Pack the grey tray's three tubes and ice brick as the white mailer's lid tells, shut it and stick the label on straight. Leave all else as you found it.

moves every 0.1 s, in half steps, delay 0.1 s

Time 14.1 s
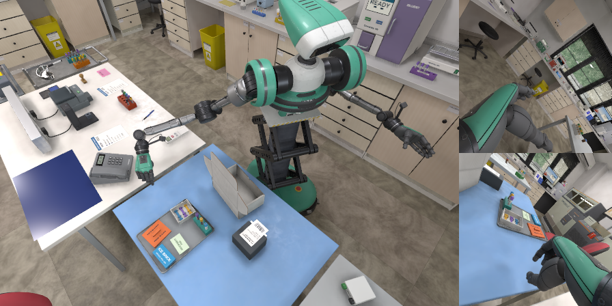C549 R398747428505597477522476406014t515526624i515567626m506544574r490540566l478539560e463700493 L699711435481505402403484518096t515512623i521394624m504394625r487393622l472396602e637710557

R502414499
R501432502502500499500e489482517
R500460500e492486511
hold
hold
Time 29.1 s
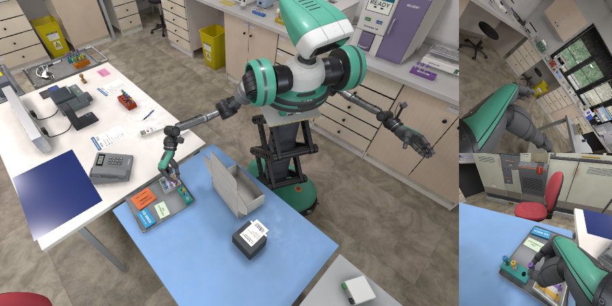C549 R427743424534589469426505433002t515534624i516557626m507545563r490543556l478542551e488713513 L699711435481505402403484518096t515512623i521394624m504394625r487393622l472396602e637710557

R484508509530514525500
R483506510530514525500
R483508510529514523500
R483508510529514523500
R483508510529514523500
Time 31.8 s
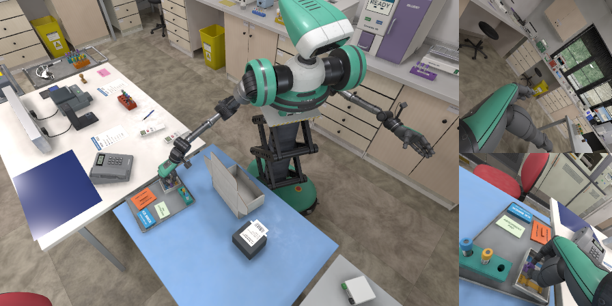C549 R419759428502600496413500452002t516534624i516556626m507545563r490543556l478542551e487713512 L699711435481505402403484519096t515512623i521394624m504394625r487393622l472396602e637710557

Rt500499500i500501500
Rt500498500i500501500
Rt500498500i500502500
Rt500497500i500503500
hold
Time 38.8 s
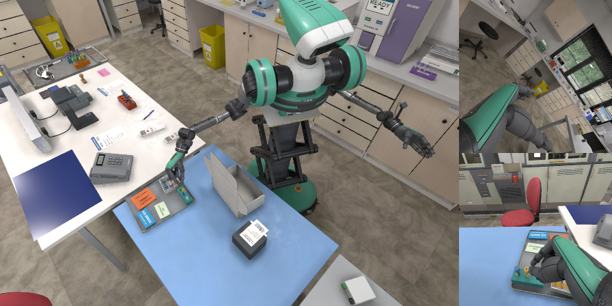C549 R435742418529578445411501455000t515538625i516557626m507543574r490540566l479539560e501717515 L699711435481505402403484519096t515512623i521394624m504394625r487393622l472396602e637710557

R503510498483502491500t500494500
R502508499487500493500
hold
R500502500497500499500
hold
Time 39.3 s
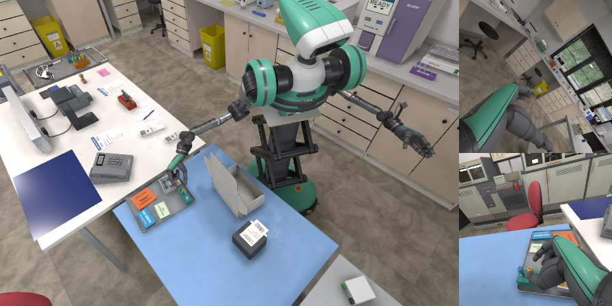C549 R436743417533569435410501456013t515527625i515566625m507543574r490540566l479539560e504718515 L699711435481505402403484518096t515512623i521394624m504394625r487393622l472396602e637710557

hold
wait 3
R503512494
R506526490
R508534486
R507530487499500498500
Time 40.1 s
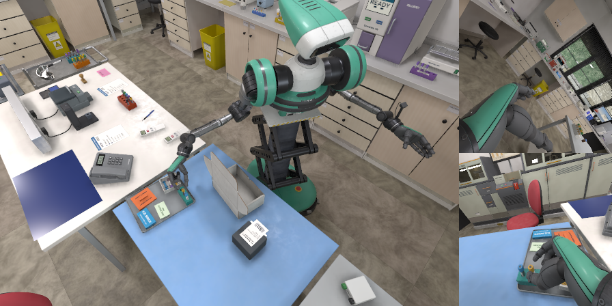C549 R437748415532569435410500456013t515527625i515566625m507543574r490540566l479539560e505719514 L699711435481505402403484518096t515512623i521394624m504394625r487393622l472396602e637710557

R504520491
hold
hold
hold
Rt500507499i500496500
hold
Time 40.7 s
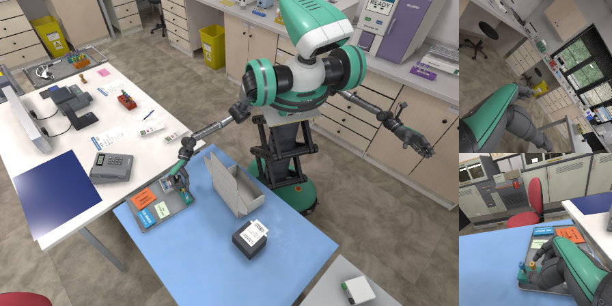C549 R437750414533568435410501456012t515528625i515566625m507543574r490540566l479539560e506720513 L699711435481505402403484518096t515512623i521394624m504394625r487393622l472396602e637710557

Rt500506500i500496500
Rt500504500i501496500
Rt500503500i501496500
Rt499504500i500496500
Rt500502499i500498499
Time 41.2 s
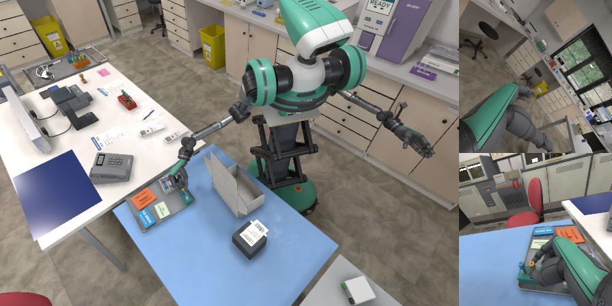C549 R437750414533568435410501456003t515534625i516561626m507543574r490540566l479539560e506720513 L699711435481505402403484518096t515512623i521394624m504394625r487393622l472396602e637710557

Rt501508497i501493497m500500498r500500498l500500498
Rt501513495i502488495m500500497r500500497
Ri502487496m500500497l501500497
Rt501513496m500500497r500500497
Rm500500497r500500497l501501497
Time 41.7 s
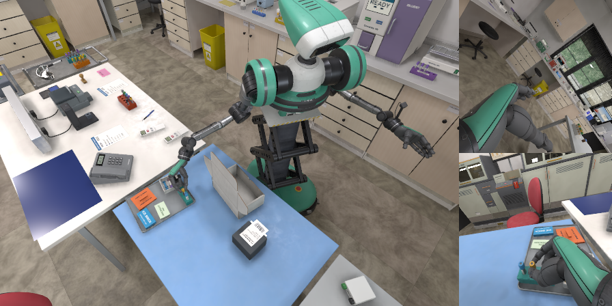C549 R437750414533568435410501456000t515536624i516560625m507544571r490540563l479539557e506720513 L699711435481505402403484518096t515512623i521394624m504394625r487393622l472396602e637710557

Rm500500497r500500497
Rm500500497r500500497l500500498
Rm500500497r500500497l500500498
R500496500
R500480500m500500497r500501498l500501498
R500460500
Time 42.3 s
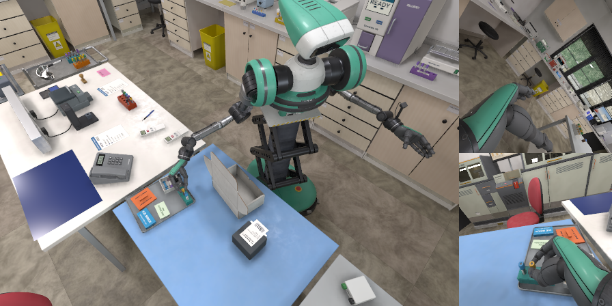C549 R437749414533568435410501456001t515536624i516560625m507544566r491540558l479540553e505720513 L699711435481505402403484518096t515512623i521394624m504394625r487393622l472396602e637710557

R499450503504500503500
R498454505506500503500m500501498r499501499l500501499
R493470508513498507500
R491488512519498510500
R486500517526498513500t502512496r500501499
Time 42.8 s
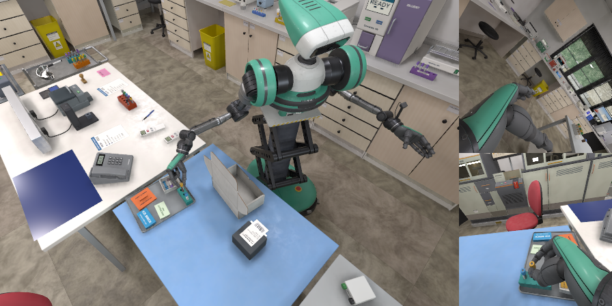C549 R436741416530575441411501455001t515536624i516560625m507545563r490541557l478541551e502718515 L699711435481505402403484518096t515512623i521394624m504394625r487393622l472396602e637710557

R486504519529498516500
R482502521533498518500
R485504522535498517500
R485506522535496517500
R485510522533496518500
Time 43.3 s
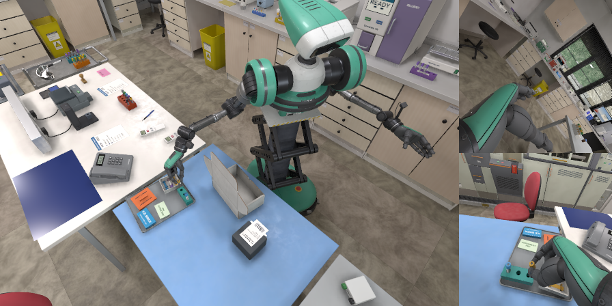C549 R432742422519592465411501453001t516536624i516560625m507545563r490542556l478541551e495714517 L699711435481505402403484518096t515512623i521394624m504394625r487393622l472396602e637710557

R484508520533498518500
R484508520533498518500
R487510521533498518500
R487512521533498518500
R486512519531498515500
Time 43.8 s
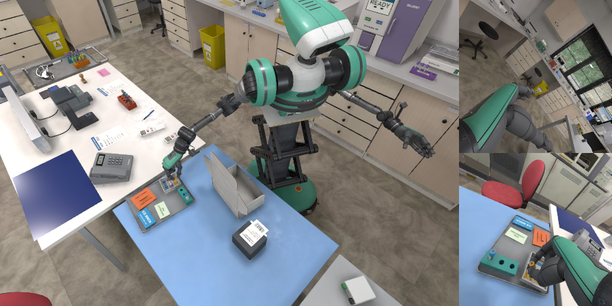C549 R427745429504600493413500452001t516536624i516560625m507545563r490542556l478541551e488711517 L699711435481505402403484519096t515512623i521394624m504394625r487393622l472396602e637710557

R486510517528498514500
R491516512522498511500
R495522507514498508500
R498518505
R499506503
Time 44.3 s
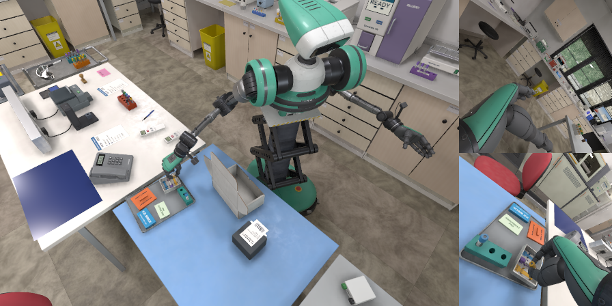C549 R425749432496600509413501450001t516536624i516560625m507545563r490542556l478541551e485709516 L699711435481505402403484519096t515512623i521394624m504394625r487393622l472396602e637710557

hold
hold
hold
R498510501502500499500
R499520503503502501500
R499526503
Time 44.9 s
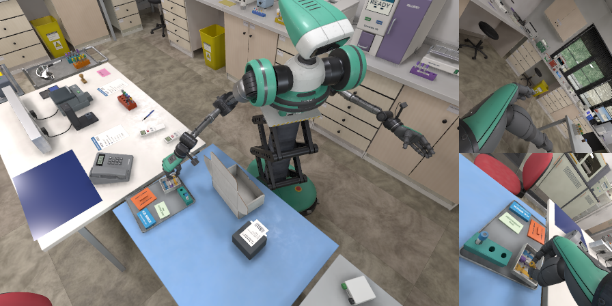C549 R424751432496599509413501450001t516536624i516560625m507545563r490542556l478541551e485709516 L699711435481505402403484518096t515512623i521394624m504394625r487393622l472396602e637710557

R500524500
R501524497
R505522493
R503514494
hold
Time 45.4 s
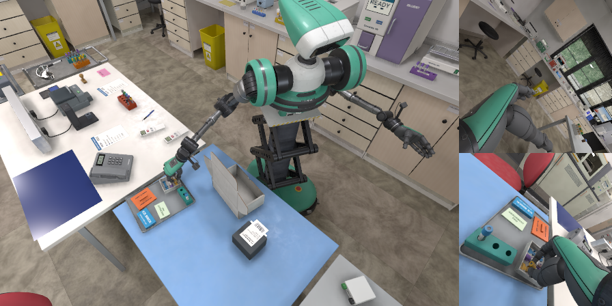C549 R425757432496599510413501451001t516536624i516560625m507545563r490542556l478541551e487711515 L699711435481505402403484518096t515512623i521394624m504394625r487393622l472396602e637710557

R500500500
hold
hold
Rt500506498i501494498
Rt501500500i500499500
Rt500499500i500501500
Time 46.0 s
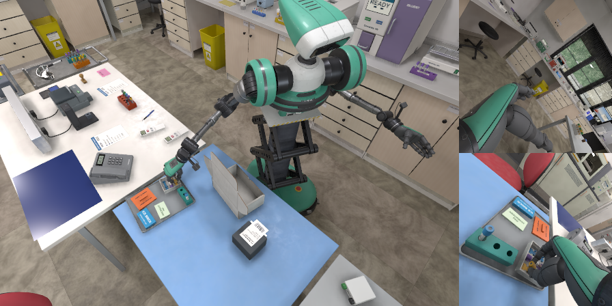C549 R425757432495599510413501451002t516535624i516560625m507545563r490542556l478541551e487711515 L699711435481505402403484518096t515512623i521394624m504394625r487393622l472396602e637710557

Rt500499500i500502500
Rt500498500i500502500
hold
hold
Rt500498500m500499505r500500503l500500503
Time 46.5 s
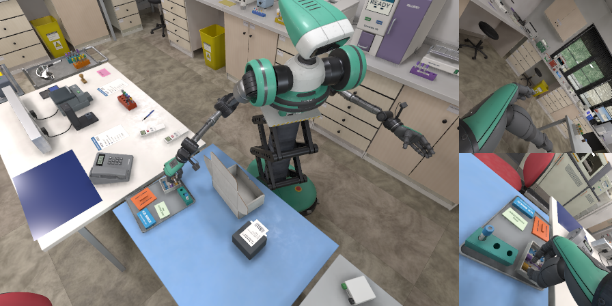C549 R425757432496599510413501451006t516533624i516562625m507545563r490542556l478541551e487711515 L699711435481505402403484518096t515512623i521394624m504394625r487393622l472396602e637710557

Rm500499504r500499504l500499503
Rm499499508r500498507l501498506
Rl500498504
Rm500501504r500499504l500500503
Rt499499500m500500502r500500502l500500502
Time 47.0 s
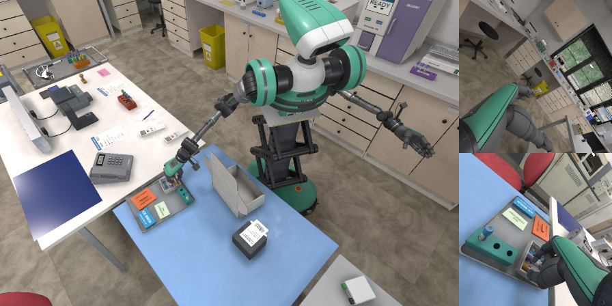C549 R425757432496599510413501451007t516531624i516563625m506544572r490540564l478540557e487711515 L699711435481505402403484518096t515512623i521394624m504394625r487393622l472396602e637710557

R500496500t499497500i499503500m500500502r500500502
R503482496496500497500t499495500i499504500
R507466492488500495500t500496500m500500502r500500501l500500501
R514464481474502487500
R521472472462502480500e523508508
R524480466454502475500
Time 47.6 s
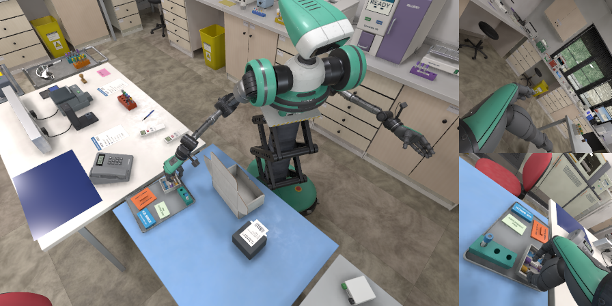C549 R427751429502600498412500452013t515527624i515566625m506543574r490540566l478539559e489712516 L699711435481505402403484518096t515512623i521394624m504394625r487393622l472396602e637710557

R527482467451502474500
R526482465451504474500
R526482465452504476500
R526484465452504476500
R526486465454502475500
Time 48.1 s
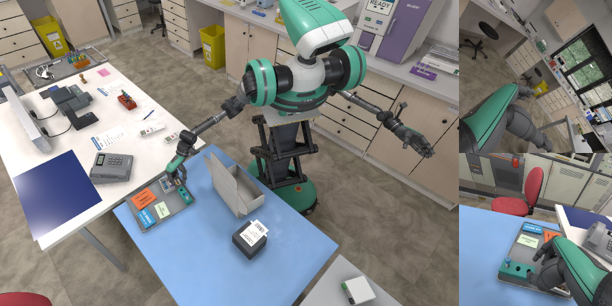C549 R434746418521588459411500454014t515527624i515566625m506543574r490540566l478539559e498716516 L699711435481505402403484518096t515512623i521394624m504394625r487393622l472396602e637710557

R524488468458502478500
R520492475464502481500
R512494484478502489500
hold
hold
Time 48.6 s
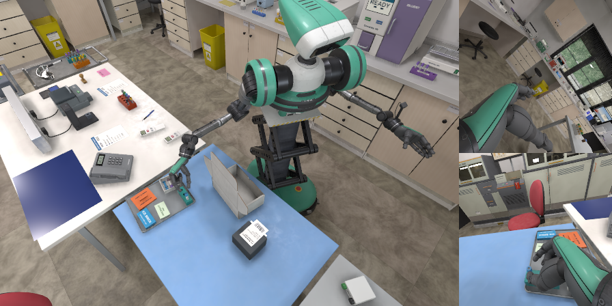C549 R440743411532569435410500456014t515527624i515566625m506543574r490540566l478539559e504719514 L699711435481505402403484518096t515512623i521394624m504394625r487393622l472396602e637710557

hold
hold
R504514495
R506526490
R507534484
R506530485
